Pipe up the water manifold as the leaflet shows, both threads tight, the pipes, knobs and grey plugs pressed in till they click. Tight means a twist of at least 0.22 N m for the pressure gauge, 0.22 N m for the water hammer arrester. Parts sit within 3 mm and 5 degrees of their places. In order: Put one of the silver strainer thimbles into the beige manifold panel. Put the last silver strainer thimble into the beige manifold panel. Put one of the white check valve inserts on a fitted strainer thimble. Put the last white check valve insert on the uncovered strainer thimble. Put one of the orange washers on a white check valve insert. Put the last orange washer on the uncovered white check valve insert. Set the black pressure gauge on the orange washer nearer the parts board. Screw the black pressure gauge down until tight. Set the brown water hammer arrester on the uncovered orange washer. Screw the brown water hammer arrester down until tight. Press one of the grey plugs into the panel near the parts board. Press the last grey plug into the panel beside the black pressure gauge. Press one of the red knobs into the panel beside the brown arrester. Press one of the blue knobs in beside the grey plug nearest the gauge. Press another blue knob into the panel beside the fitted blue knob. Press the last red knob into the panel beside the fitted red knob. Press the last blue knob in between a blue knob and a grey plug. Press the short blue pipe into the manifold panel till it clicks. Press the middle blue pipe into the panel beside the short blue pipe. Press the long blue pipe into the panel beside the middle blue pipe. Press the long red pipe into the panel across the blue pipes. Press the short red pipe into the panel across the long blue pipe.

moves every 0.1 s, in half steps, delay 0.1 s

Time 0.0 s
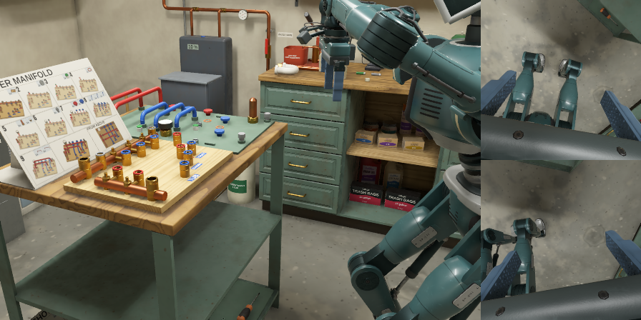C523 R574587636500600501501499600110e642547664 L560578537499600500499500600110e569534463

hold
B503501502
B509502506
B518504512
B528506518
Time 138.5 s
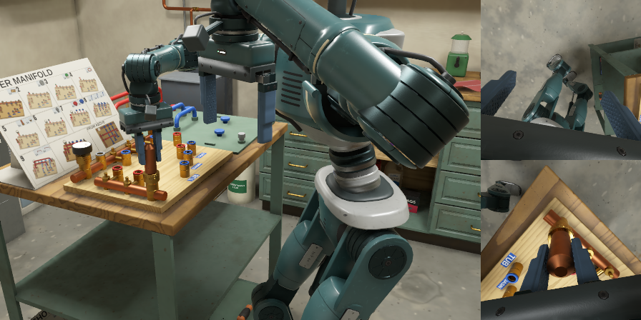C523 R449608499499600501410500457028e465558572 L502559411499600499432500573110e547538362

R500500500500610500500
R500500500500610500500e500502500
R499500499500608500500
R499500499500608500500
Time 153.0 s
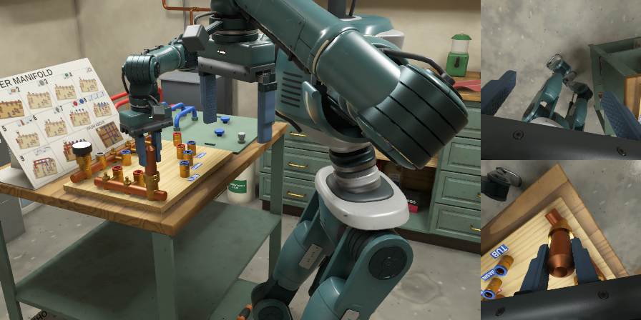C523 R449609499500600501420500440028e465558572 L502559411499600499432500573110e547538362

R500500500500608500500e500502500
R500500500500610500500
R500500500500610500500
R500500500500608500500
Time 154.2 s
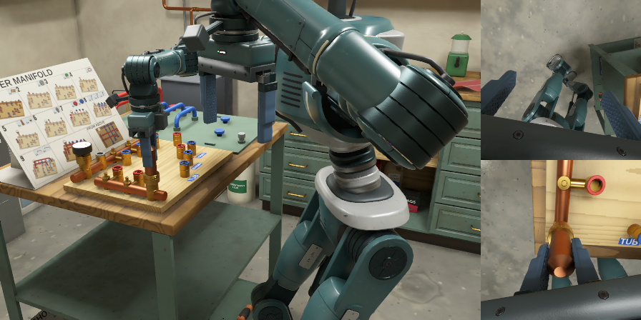C523 R449609499500600501524499597028e465562571 L502559411499600499432500573110e547538362

R500500500500610500500
R500500500500608500500
R500500500500608500500
R500500500500604500500e500502497
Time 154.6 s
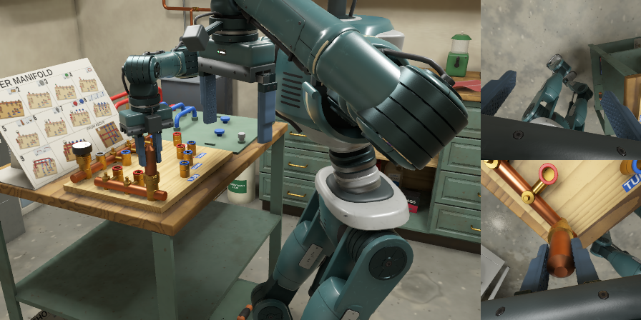C523 R449609499500600501587500549028e465563571 L502559411499600499432500573110e547538362

R500500500500562500500
R500500500500522500500
hold
hold
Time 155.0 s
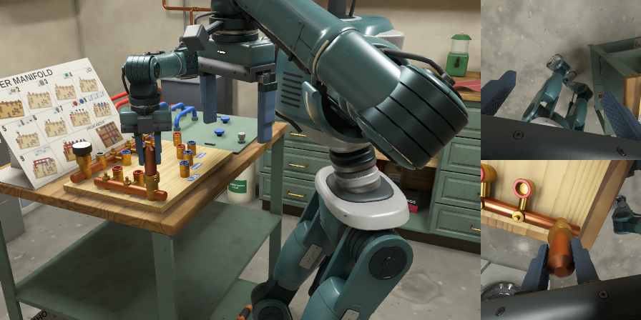C523 R449609499500600501599500512028e465564571 L502559411499600499432500573110e547538362

R500500500500500500510
R500500500500500500507
hold
hold
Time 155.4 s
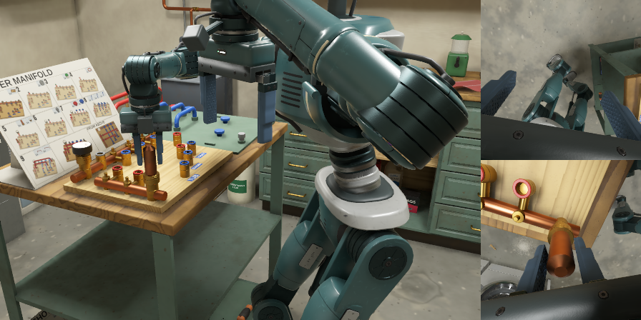C523 R449609499500600500599500512035e465564571 L502559411499600499432500573110e547538362

R500500500500492500500
R500500500500454500500
R500500500500414500500
R500500500500396500500
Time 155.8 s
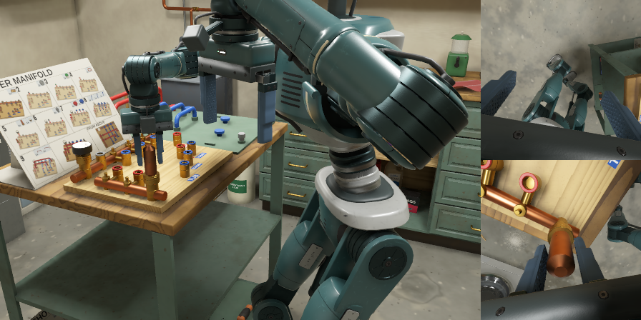C523 R449609499500600501594500535035e465564571 L502559411499600499432500573110e547538362

R500500500500392500500
R500500500500390500500e499488501
R500500500500390500500
R499500501500390500500
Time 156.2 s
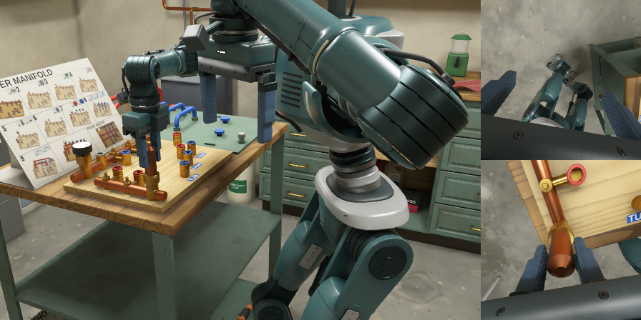C523 R449609499500600501539499592035e465562571 L502559411499600499432500573110e547538362

R500500500501390499500
R500500500501392499500e499492499
R500500500500392500500
R500500500500394500500
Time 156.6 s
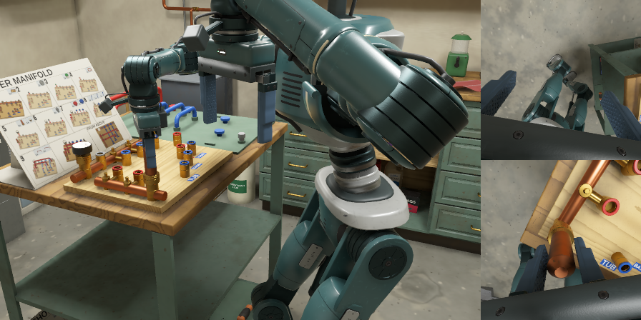C523 R449609499500600501459499591035e465561571 L502559411499600499432500573110e547538362

R500500500500392500500e499490499
R500500500500390500500
R500500500500390500500
R500500500500390500500
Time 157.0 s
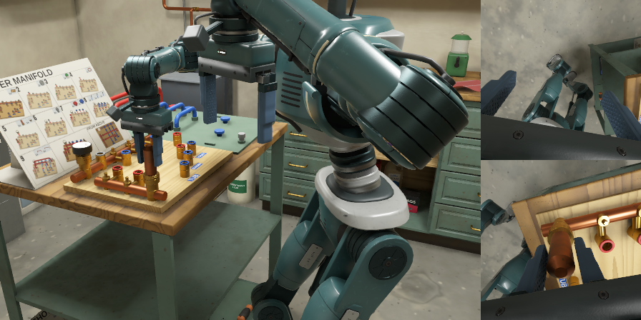C523 R449609499499600501405499532035e465559571 L502559411499600499432500573110e547538362

R500500500500392500500
R500500500501392499500e499490499
R500500500501392499500
R500500500499390499500
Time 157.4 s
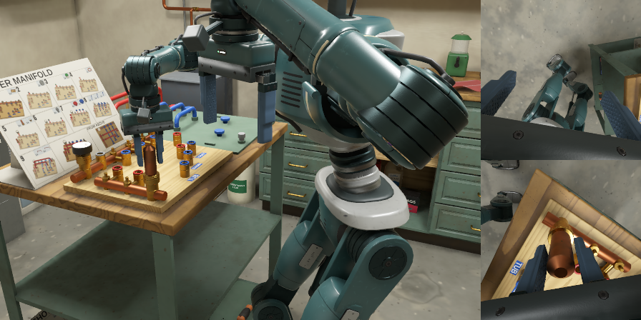C523 R449609499500600502412500453035e465558571 L502559411499600499432500573110e547538362

R500500500499390499500
R500500500500390500500e500494503
R500500500500392500500
R500500500500390500500
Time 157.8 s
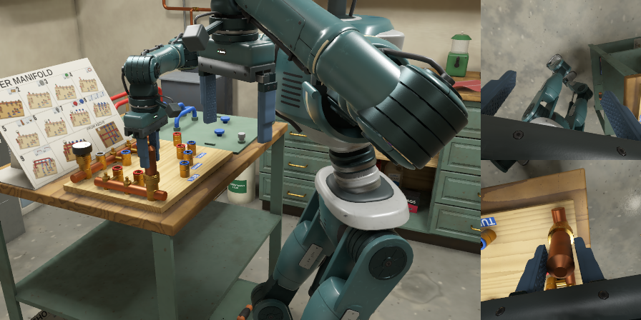C523 R449609499499600501474501403035e465557572 L502559411499600499432500573110e547538362

R500500500500392500500
R500500500500392500500e500494503
R500500500500392500500
R500500500499390499500
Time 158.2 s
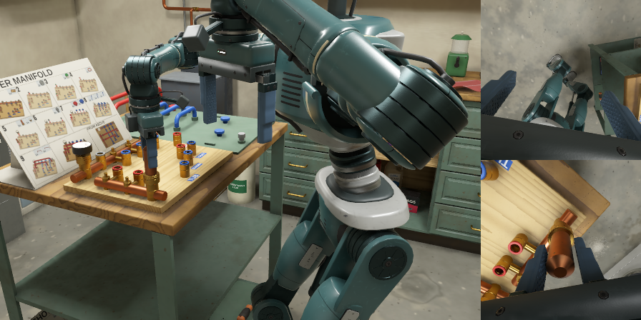C523 R449609499499600501553502415035e464557572 L502559411499600499432500573110e547538362

R500500500499398499500
R500500500500438500500e500492503
hold
R500498500500496500500
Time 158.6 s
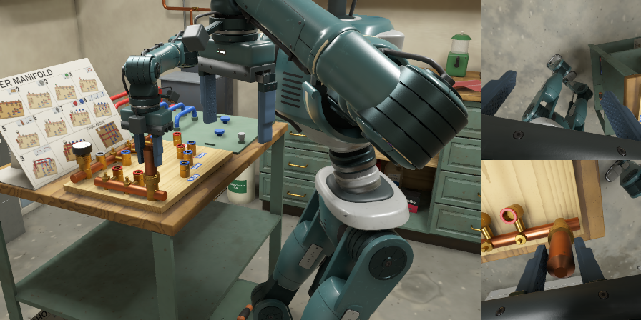C523 R449609499499600501591501459035e464556572 L502559411499600499432500573110e547538362

R500500500500500500485
hold
hold
hold
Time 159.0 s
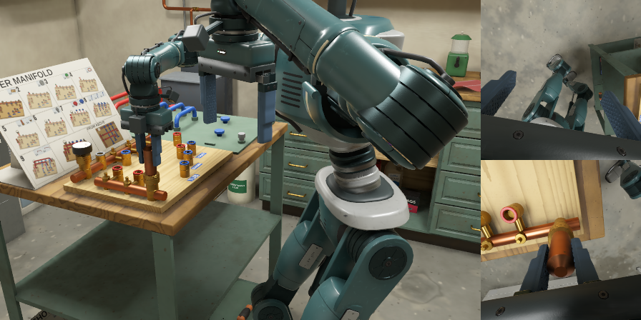C523 R449609499499600501591501459027e464555572 L502559411499600499432500573110e547538362

R500500500500508500500
R500500500500546500500
R500500500500586500490
R500500500500606500500
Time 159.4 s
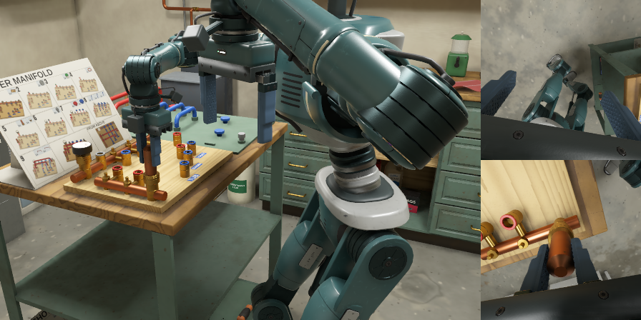C523 R449609499499600501579501439027e464556572 L502559411499600499432500573110e547538362

R500500500500608500500
R500500500500612500500e500500500
R500500500500610500500
R500500500500610500500
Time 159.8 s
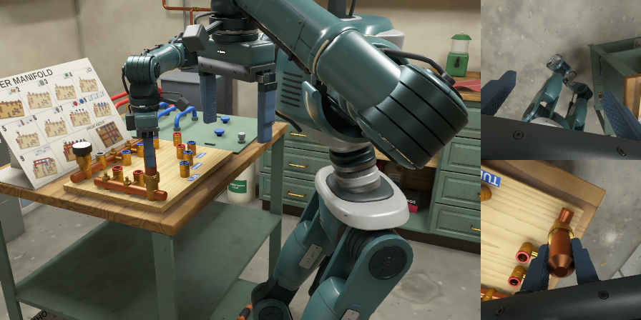C523 R449609499500600501509501400027e465557572 L502559411499600499432500573110e547538362

R500500500501610501500
R500500500501610501500e500502500
R500500500501610501500
R500500500501610501500
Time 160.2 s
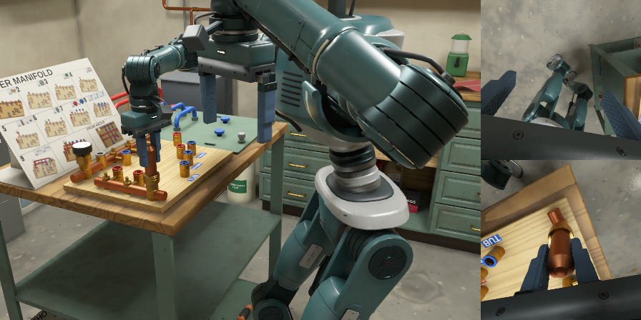C523 R449609499500600501433500425027e465558572 L502559411499600499432500573110e547538362

R500500500501610501500e498498496
R500500500501610501500
R500500500501610501500
R500500500501612501500
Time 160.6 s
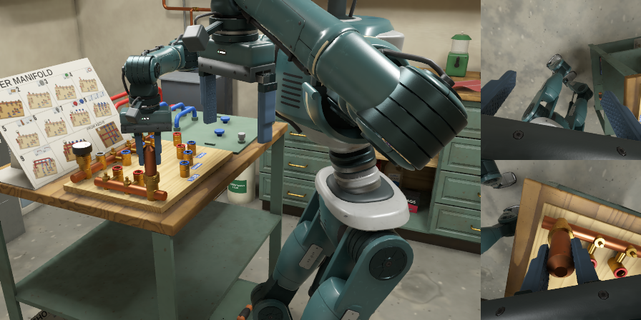C523 R449609499500600501400500499027e465558572 L502559411499600500432500573110e547538362

R500500500503610500500
R500500500501610499500e500502497
R500500500500610500500
R500500500500610500500
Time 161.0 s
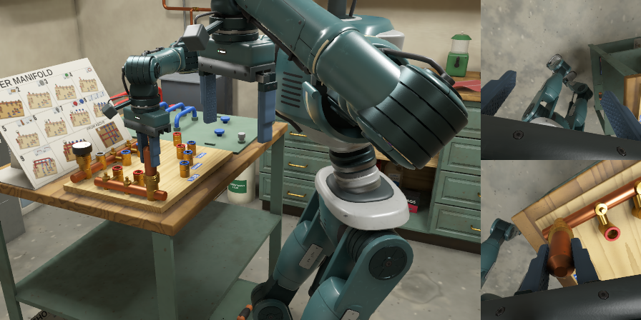C523 R449609499500600501431499573027e465560572 L502558411499600499432500573110e547538362

R500500500500610500500
R500500500500610500500e500504497
R500500500500612500500
R500500500500610500500
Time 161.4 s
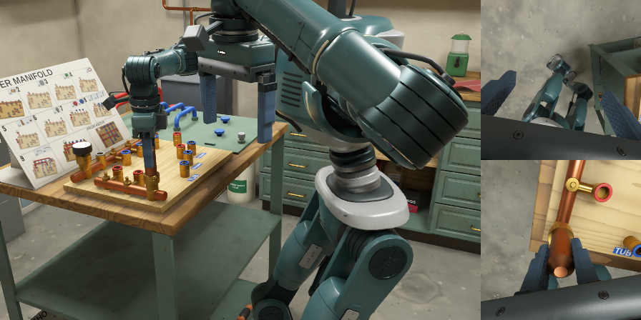C523 R449609499500600501508499600027e465561572 L502559411499600499432500573110e547538362

R500500500500602500500
R500500500500576500500
R500500500500544500500e498496496
R500500500500530500500
